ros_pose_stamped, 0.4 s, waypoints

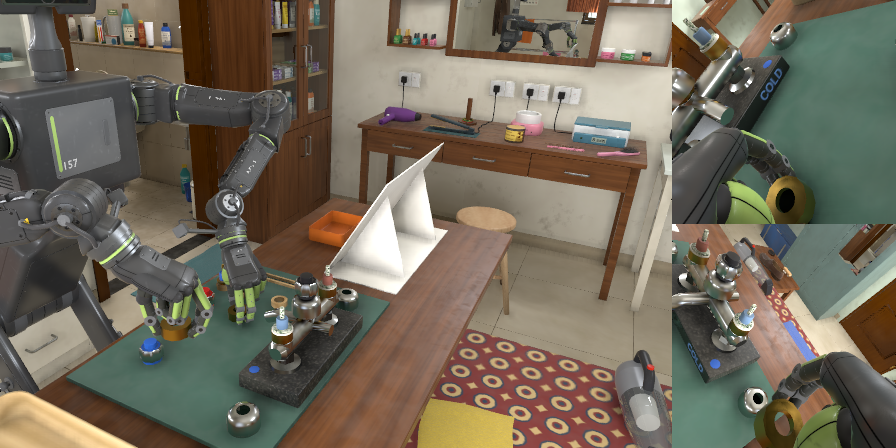R 566 -256 189, 1 1 -100, 86 52 1, 36, tips 14 21 124, 24 73 126, 7 72 125, -10 43 56, -22 42 51. L 459 27 24, -1 -1 -100, -85 53 0, 37, tips 16 -20 124, 24 -72 126, 7 -72 125, -10 -43 56, -22 -42 50. Base. Camera 1076 -746 652, -42 82 -40, 88 47 3
right_pose: {position: {x: 0.5660, y: -0.2555, z: 0.1894}, orientation: {x: 0.491, y: 0.871, z: 0.005, w: 0.002}}
right_gripper: {position: 0.0364}
right_thumb: {thumb_x: 0.0140, thumb_y: 0.0210, thumb_z: 0.1242}
right_index: {index_x: 0.0244, index_y: 0.0727, index_z: 0.1256}
right_middle: {middle_x: 0.0066, middle_y: 0.0720, middle_z: 0.1254}
right_ring: {ring_x: -0.0101, ring_y: 0.0428, ring_z: 0.0557}
right_little: {little_x: -0.0219, little_y: 0.0420, little_z: 0.0511}
left_pose: {position: {x: 0.4589, y: 0.0269, z: 0.0245}, orientation: {x: 0.485, y: -0.874, z: 0.001, w: 0.004}}
left_gripper: {position: 0.0367}
left_thumb: {thumb_x: 0.0156, thumb_y: -0.0203, thumb_z: 0.1244}
left_index: {index_x: 0.0238, index_y: -0.0723, index_z: 0.1255}
left_middle: {middle_x: 0.0067, middle_y: -0.0717, middle_z: 0.1251}
left_ring: {ring_x: -0.0105, ring_y: -0.0429, ring_z: 0.0559}
left_little: {little_x: -0.0219, little_y: -0.0416, little_z: 0.0505}
base: {forward: 0.0000, left: 0.0000, turn_left: 0.000}

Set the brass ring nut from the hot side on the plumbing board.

right_pose: {position: {x: 0.5663, y: -0.2556, z: 0.1894}, orientation: {x: 0.491, y: 0.871, z: 0.005, w: 0.002}}
right_gripper: {position: 0.0211}
right_thumb: {thumb_x: 0.0165, thumb_y: 0.0463, thumb_z: 0.1172}
right_index: {index_x: 0.0225, index_y: 0.0589, index_z: 0.1225}
right_middle: {middle_x: 0.0062, middle_y: 0.0599, middle_z: 0.1214}
right_ring: {ring_x: -0.0106, ring_y: 0.0424, ring_z: 0.0559}
right_little: {little_x: -0.0216, little_y: 0.0420, little_z: 0.0511}
left_pose: {position: {x: 0.4616, y: 0.0267, z: 0.0619}, orientation: {x: 0.486, y: -0.874, z: -0.001, w: 0.004}}
left_gripper: {position: 0.0467}
left_thumb: {thumb_x: 0.0154, thumb_y: -0.0133, thumb_z: 0.1245}
left_index: {index_x: 0.0238, index_y: -0.0793, index_z: 0.1255}
left_middle: {middle_x: 0.0067, middle_y: -0.0788, middle_z: 0.1256}
left_ring: {ring_x: -0.0106, ring_y: -0.0426, ring_z: 0.0568}
left_little: {little_x: -0.0214, little_y: -0.0413, little_z: 0.0507}
